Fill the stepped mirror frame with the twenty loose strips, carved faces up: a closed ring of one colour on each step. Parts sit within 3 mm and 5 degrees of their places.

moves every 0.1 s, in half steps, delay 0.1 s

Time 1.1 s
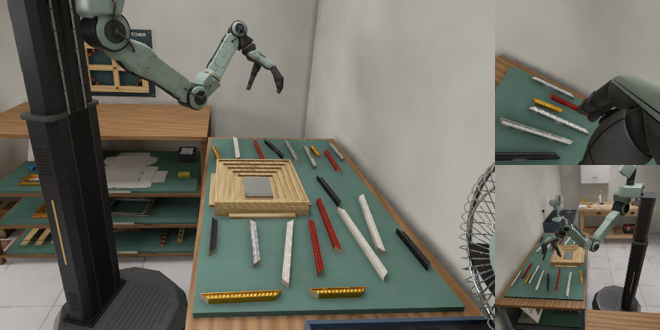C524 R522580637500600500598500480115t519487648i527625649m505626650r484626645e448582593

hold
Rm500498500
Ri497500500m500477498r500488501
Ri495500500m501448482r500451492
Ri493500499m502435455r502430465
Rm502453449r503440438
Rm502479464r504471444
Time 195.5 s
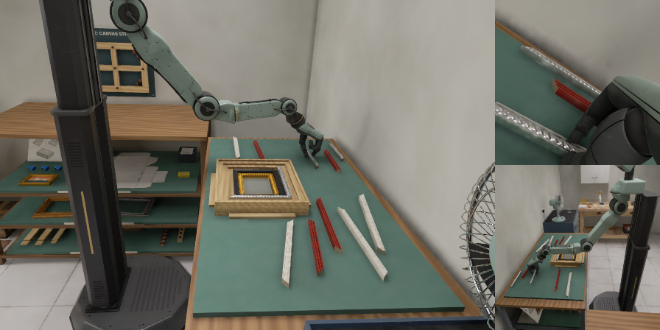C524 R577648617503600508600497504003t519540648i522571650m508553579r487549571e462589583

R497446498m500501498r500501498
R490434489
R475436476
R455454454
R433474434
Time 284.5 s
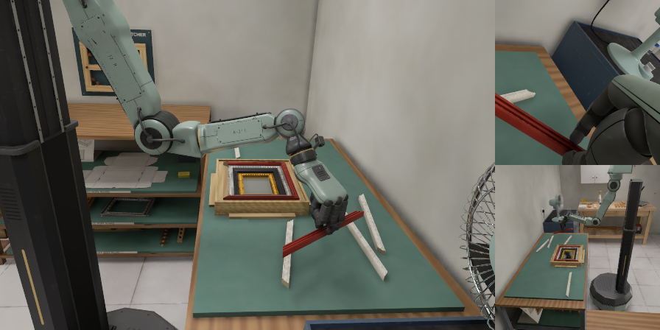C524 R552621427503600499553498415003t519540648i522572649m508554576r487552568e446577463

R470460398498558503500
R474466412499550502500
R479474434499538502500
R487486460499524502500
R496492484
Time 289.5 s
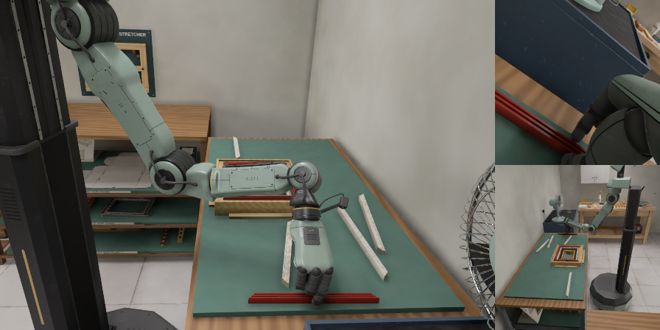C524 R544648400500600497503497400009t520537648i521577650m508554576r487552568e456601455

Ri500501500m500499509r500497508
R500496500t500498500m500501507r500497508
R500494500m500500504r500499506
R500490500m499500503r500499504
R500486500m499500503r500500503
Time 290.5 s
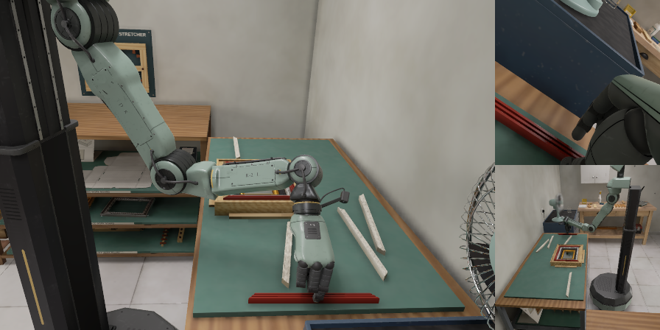C524 R544644400500600497503497400013t519533648i521579650m508552589r487548580e457601455

hold
Ri500499500m500500501
R500496500500496500500
R500490500500490500500t500504499i500495499m500500499r500500499
R497488501499476502500t500500501i500499500m500501500r500500501
R496490500500460504500m500501500r500500501
R494492499500448504500t501504499i501495499m500500499r500500499
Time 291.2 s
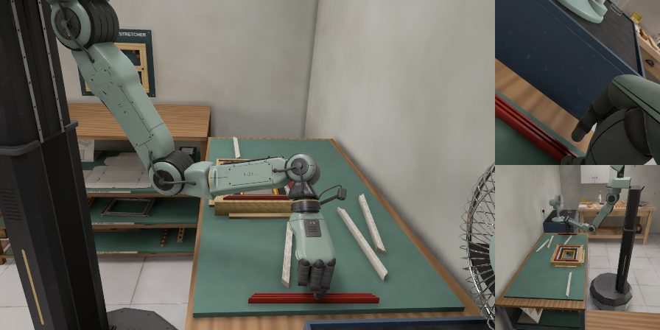C524 R544643400499600497516497401011t519535648i521577650m508553589r487548580e453603455

R494494499498442503500t500501500i500499500m500499500r500500499
R496496500498438503500t500505499i500497499
R495496501498438503500t501509498i501493498m500500497r500500497
R493496500498438503500t500499500i500501500m500501500r500500501
R493496500496438502500t500503499i500497499m500500499r500500499
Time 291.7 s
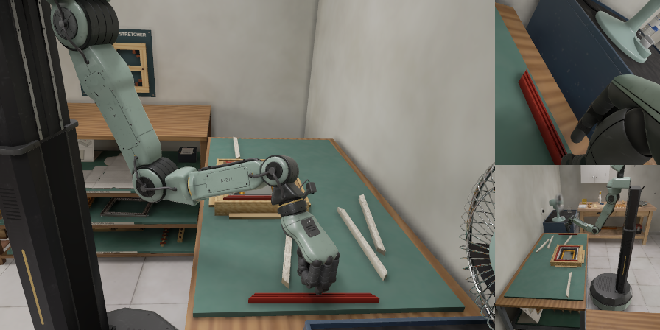C524 R542641400497600494562497422004t520539648i521573649m508552589r487548578e444607454

R493496500496438502500t499494502i499506502m500500502r500500502
R493496500497438501500
R493496500497438501500
R493496500495438501500t500499500m500500501
R493496500495438501500
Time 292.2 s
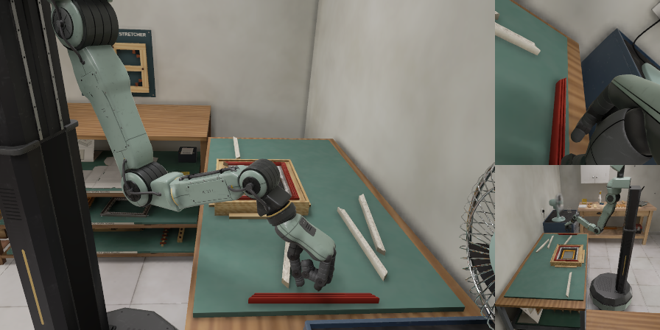C524 R540640400500599489596497471009t519536649i521576650m508552589r487548579e438609451

R492498502497438501500
R491496499497438501500
R491496499496438500500
R491496499497438498500
R491496499497438498500
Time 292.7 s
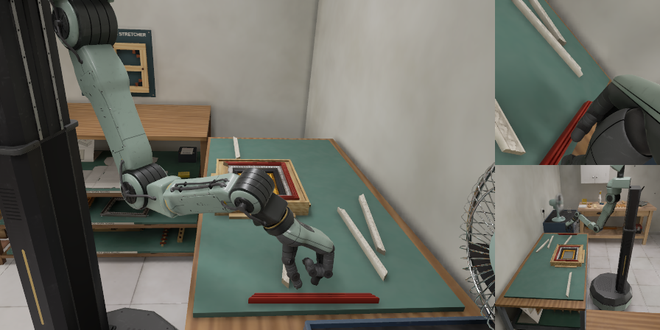C524 R539639400508599486595497530009t519536649i521577650m508552590r487548579e440606443

R491496499497436498500
R491496499497436498500
R490496497497438498500
R490496497498438499500
R490496497499438497500
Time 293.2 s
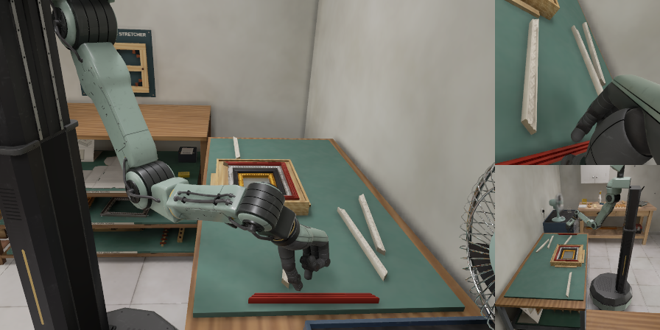C524 R537637400519598490562496579009t519536649i521577650m508552590r487548579e447600433

R492496498499438497500
R492496498499440497500
R492496498499444497500
R494496499499456497500
R496496500499470497500
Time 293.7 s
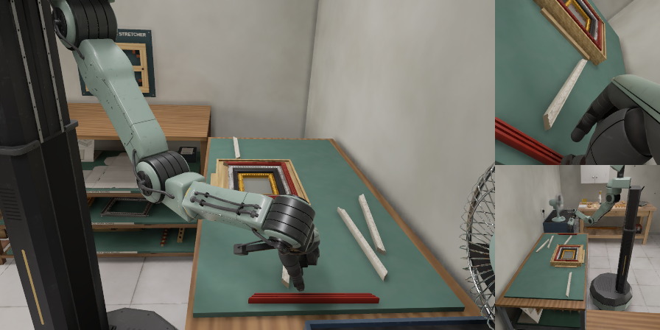C524 R534636400525597502509496600009t519536649i521577650m508552590r487548579e458589424

R498498499500484500500
hold
hold
hold
hold
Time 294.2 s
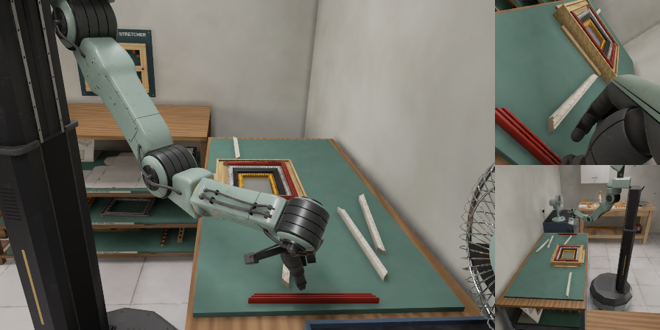C524 R534636400525597505494496600009t519536649i521577650m508552590r487548579e461585422

R509514501
R522526502
R536532503498502499500
R541534501498504499500
R531534502
R518528501
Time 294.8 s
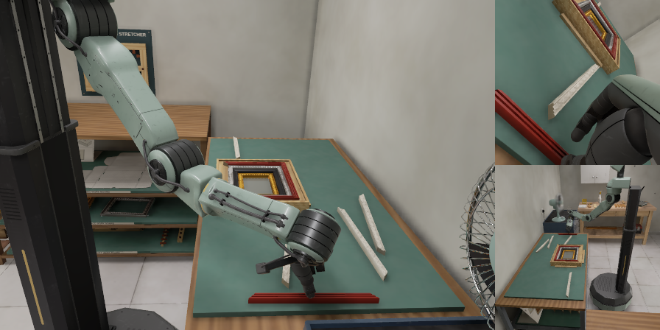C524 R541643400525597505495496600009t519536649i521577650m508552590r487548579e466580420

R509520501
R503514499
hold
R500502500
hold
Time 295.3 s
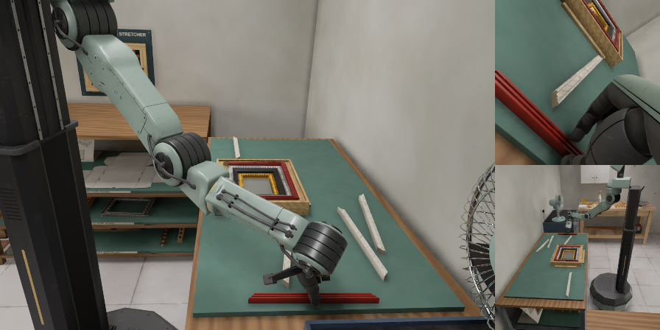C524 R543648400526597505496496600009t519536649i521577650m508552590r487548579e469577419

hold
Rt500502500i500498500
Rt500505500i500495500
hold
Rt500505500i500495500
Rt501503499i501496499
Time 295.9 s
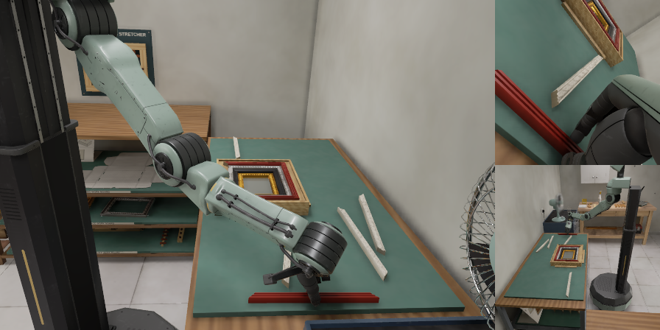C524 R544648400526597504496497600005t519539649i521574651m508552590r487548579e469577419

Rt501509497i502490497m500500497r500500498
Rt502516495i503484494m500499496r500500496
Rt502518494i503483494
Ri503483494m500500496r500500496
Rt502518494i502483494m500500496r500500497
Rm500500496r500500497
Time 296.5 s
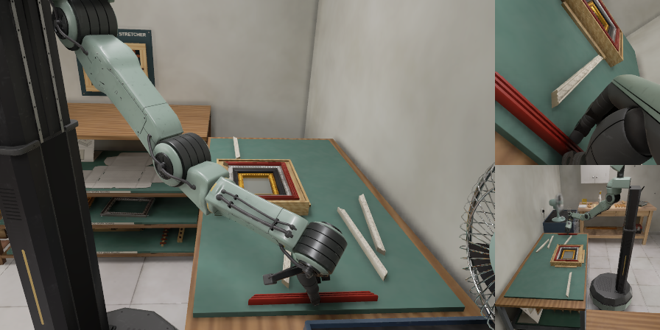C524 R543648400526597504496496600002t519540648i522571650m508552585r487548575e469577419

Rm500500496r500501497
hold
R500498500m500500496r500501497
R500490500
R500478500m500501497r500501497
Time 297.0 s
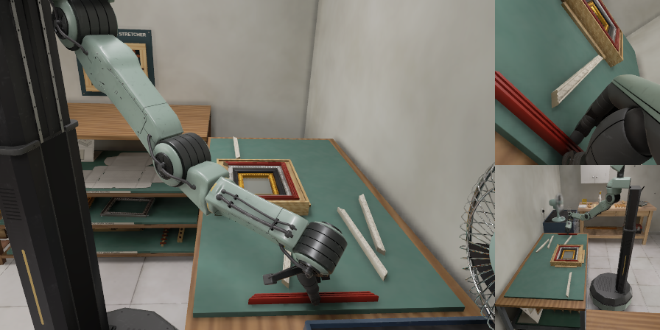C524 R544648400526597504496497600002t519540648i521571650m508552580r487550571e469577419

R499456502
R498438503500502500500
R492438516500506500500m500501499r500501499
R486450531500510500500
R480464544502514501500
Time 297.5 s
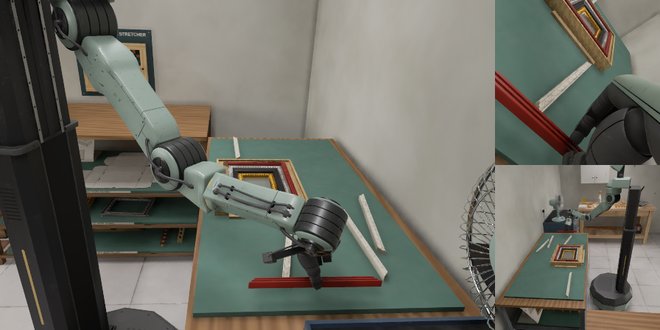C524 R543636401526596503498497600003t519540648i521571650m508553577r487551568e466581422

R478480557502518501500
R473494563502520501500
R470498569502522501500
R466500575503526499500
R465500582503528499500
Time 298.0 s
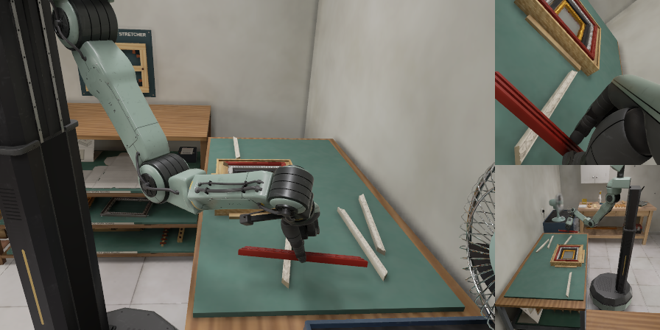C524 R535630418526597498518497598003t519540648i521571650m508554576r487551567e451600438

R461500588502528501500
R458500596502530501500
R455502601501534498500
R454500608501536498500
R452498611503536499500
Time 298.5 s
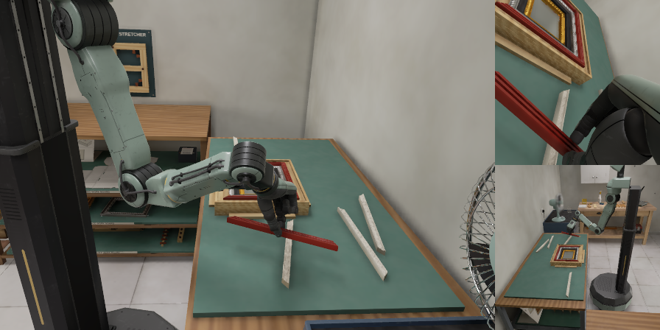C524 R525630441525596492544497590003t519540648i521571650m508554576r487551567e434611454

R452500611503536499500
R454500603501534498500
R459500592501530498500
R465500582503528499500
R469500575503526499500
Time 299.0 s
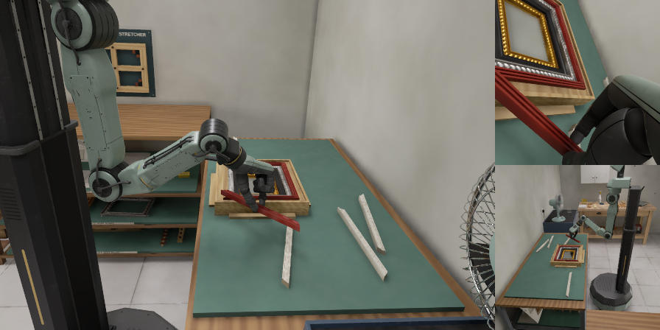C524 R512630470522596484571496571003t519540648i521571650m508554576r487551567e408616469

R470500569503522499500
R470500566502520501500
R471500564500520500500
R473500563501520498500
R473500563503520499500
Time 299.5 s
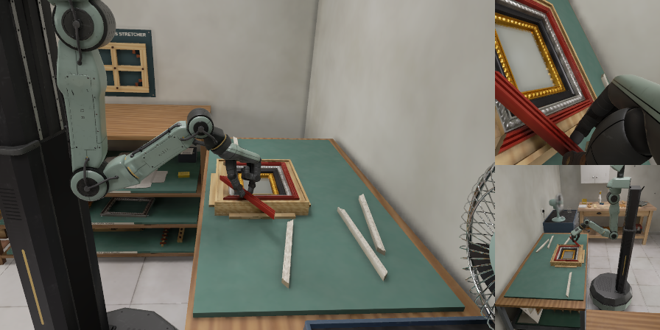C524 R504630489518596480585496553003t519540648i521571650m508554576r487551567e396615467

R475498562503520499500
R475500562502522501500
R473500563502522501500
R472500565502520501500
R473500563500520500500
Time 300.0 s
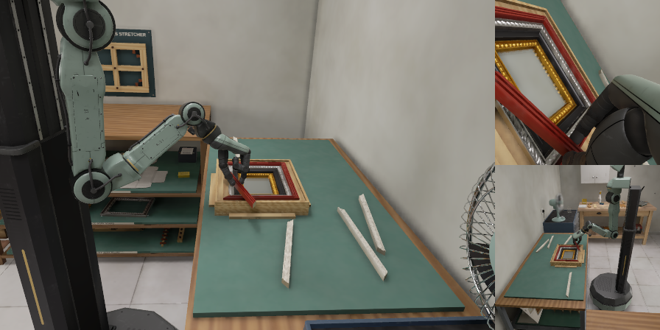C524 R496630506514596477594494534003t519540648i521571650m508554576r487551567e397615463

R471500567500522500500
R469500575502526501500
R467500578502526501500
R471504567502522501500
R477510549501516503500
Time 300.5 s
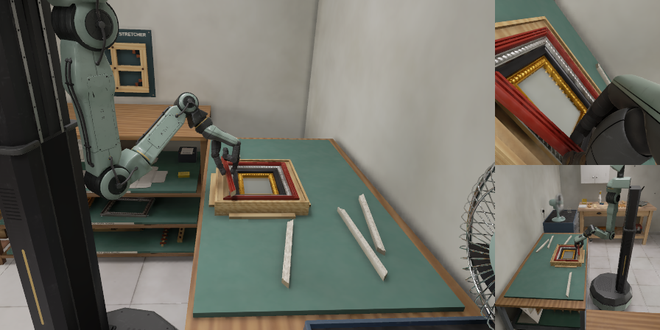C524 R487630525509596475599494512003t519540648i521571650m508554576r487551567e407616471

R488512528499510502500
R497512510
R500508500502500501500t504518494
hold
hold
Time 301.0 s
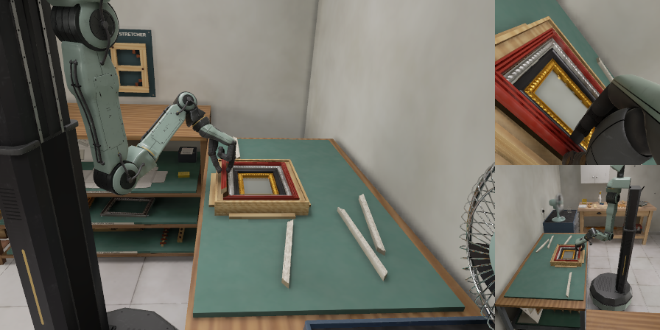C524 R484633533507596475600494504003t519540648i521571650m508554576r487551567e410615476

hold
R502508501498500508500
R504516500498500515500
R504518500500500512500
R503518499500500507500
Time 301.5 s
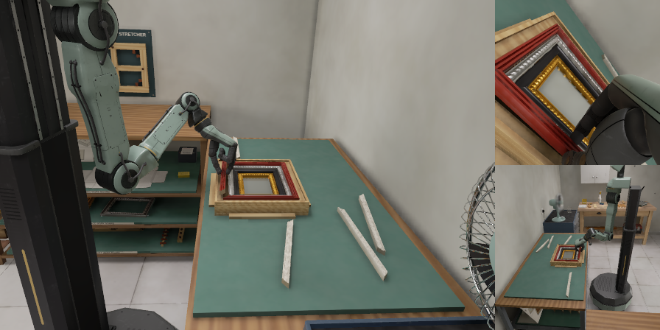C524 R484634533501597474600500504003t520540648i521571650m508554576r487551567e411615477

R505516499
R509512501
R506508501
R503504502
R504504500
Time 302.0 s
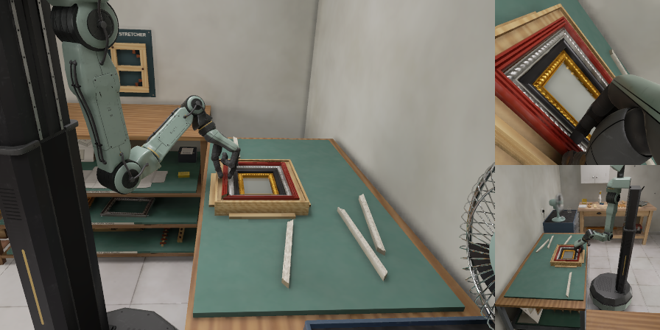C524 R486638533498597474600503504003t520540648i521571650m508554576r487551567e412615477

R504504500
R503504499500500496500
R503502499499498490500
R499502497500498488500
R498502496502500489500
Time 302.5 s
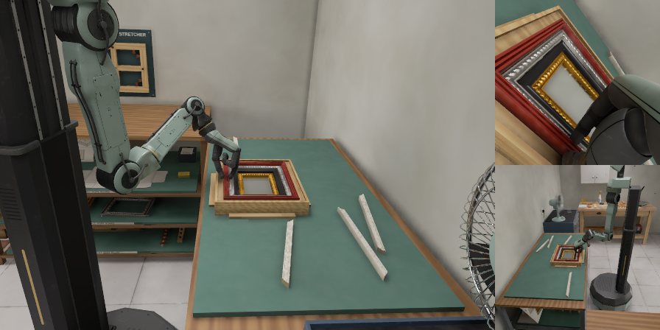C524 R487638533501596474600500504003t519540648i521571650m508554576r487551567e411615477

R498500499501500491500
R499502502500500493500
hold
R500502504
R499502502
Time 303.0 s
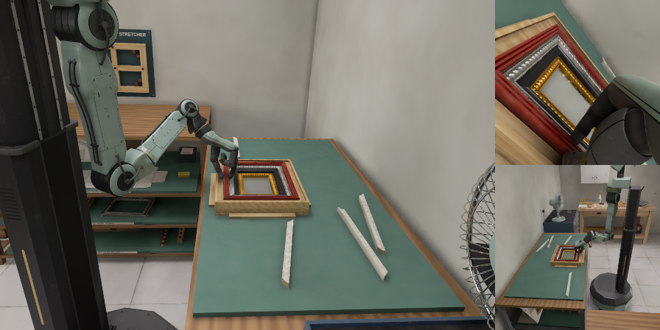C524 R486638533508596474600493505003t519540648i521571650m508554576r487551567e409615474

R499502497
hold
hold
Rt502513497i502487496
Rt501504499i501496499
Rt500499500i500501500
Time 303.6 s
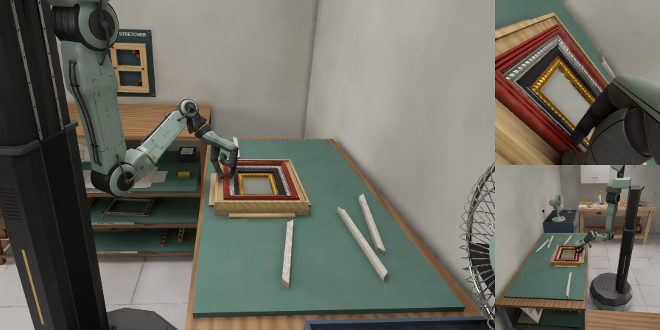C524 R486638533508596474600493505003t520541648i521572650m508554576r487551567e409615474

hold
Rt500499500
Rt501498500i500500499
Rt500496500i499502499
Rt500495500i499503499
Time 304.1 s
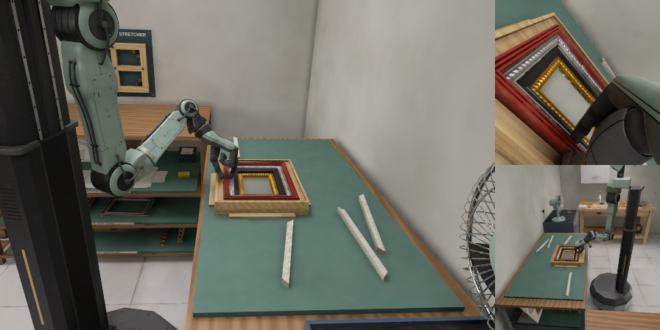C524 R486638533508596474600493505005t519539648i521574650m508554576r487551567e409615474

Rt500494500i499503500
Rt501495501
Rt501495501i500500501
R500500500i500499500
R500496500
R497490501
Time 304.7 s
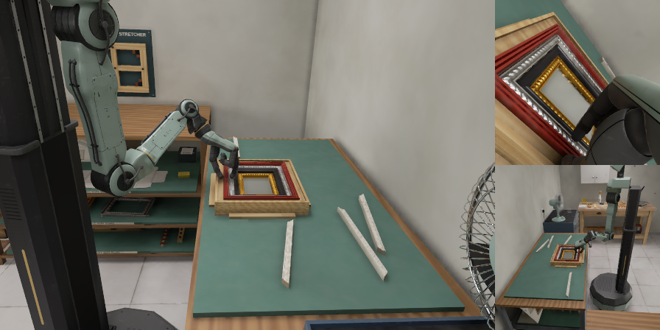C524 R486638533508596474600493505010t519536648i521577650m508554576r487551567e409615474

R497486501t501496501
R500484500
R500488500t500501500i500501500m500500502r500499502
R500494500500502500500r500498506
Rt499502500m500499508r500499506
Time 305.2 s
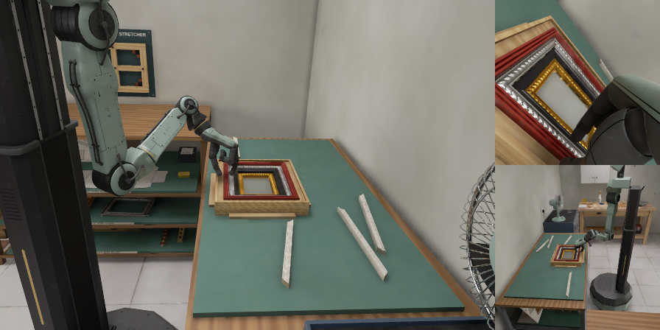C524 R486635533508596474600493505014t520532649i521577650m508554576r487551568e410615475

Rm500499505r500499507
Rm500499508r500499506
R501498498m499500506r500499505
R504494493m499500506r500499503
R510488483502500501500r500500502
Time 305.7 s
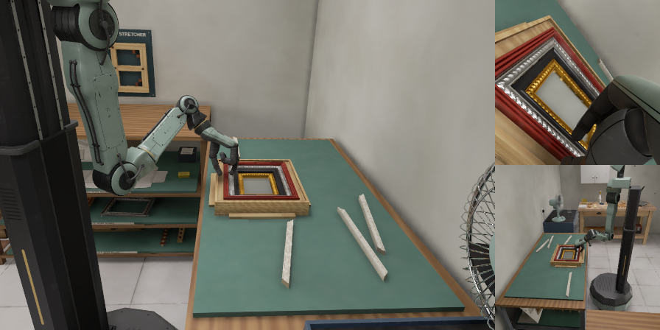C524 R486635533508596474600493504011t519534649i521578650m508552586r487549578e410615475

R525484459504502500500m500500502
R539484435506504501500
R548490419506506501500
R552494414507506500500
R553496413507506500500
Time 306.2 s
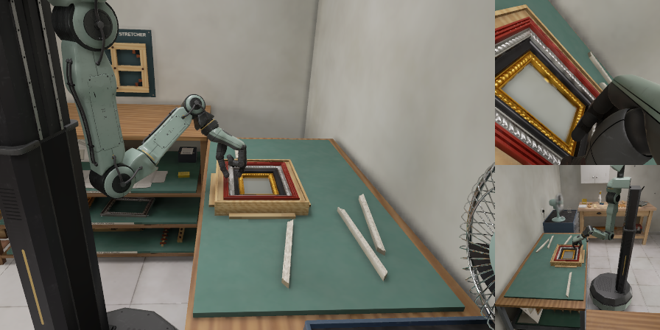C524 R494631520506597478600494501011t519534649i521578650m508552589r487549580e408616471

R553496413507506500500
R553498413507506500500
R554498411507506500500
R555496409507506500500
R555496409508506498500
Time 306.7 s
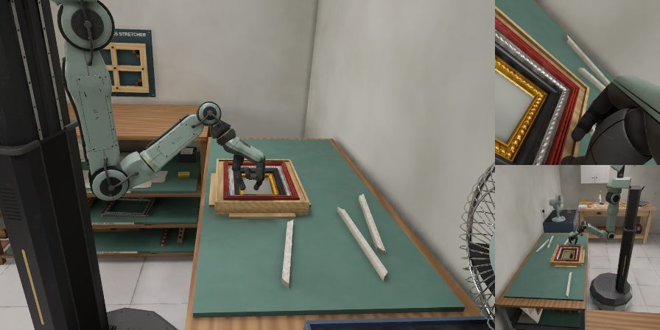C524 R509631496504599486600495495011t519534649i521578650m508552589r487549580e407616470

R556496407507506497500
R558498404505506499500
R562498402507506500500
R560498401507508500500
R557500406507508500500
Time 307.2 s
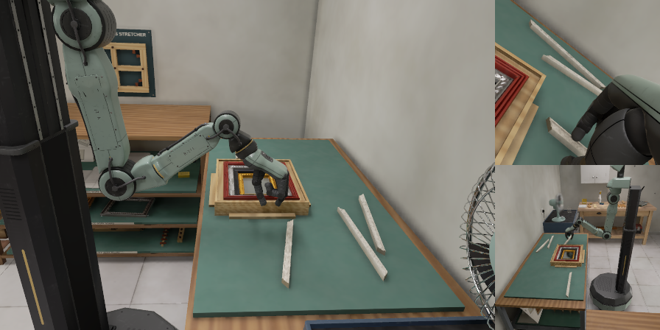C524 R524630470503600494599496489011t519534649i521578650m508552589r487549580e417615469

R544514426505506499500
R531526449504504498500
R517528473
R505520491
R500512500500500500500
